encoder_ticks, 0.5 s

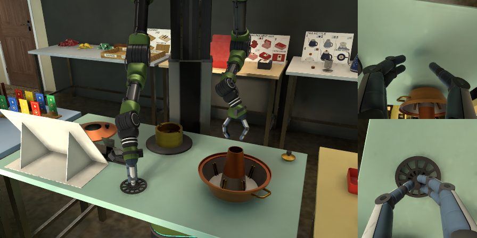R joints 1 24 37 26 -25 144, 624 -207 31, 0 0 -100, -96 -27 0, 7, tips 0 -14 146, 12 8 147, -12 11 147. L joints -18 -30 103 -44 -66 -72, 307 222 79, 21 -7 -97, 34 94 0, 48, tips 0 33 146, 12 -32 146, -12 -32 147. Torso joints 833. Base. Camera 1636 39 736, -92 -6 -40, -6 100 -1
2057,2326,2473,2342,1765,3685,7,0,-14,146,12,8,147,-12,11,147,1849,1705,3224,1545,1298,1233,48,0,33,146,12,-32,146,-12,-32,147,833,0,0,2048

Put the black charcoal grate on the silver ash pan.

2056,2295,2557,2300,1717,3733,0,0,-6,143,12,4,144,-12,4,145,1848,1704,3225,1545,1298,1233,48,0,33,146,12,-32,146,-12,-32,147,833,0,0,2048
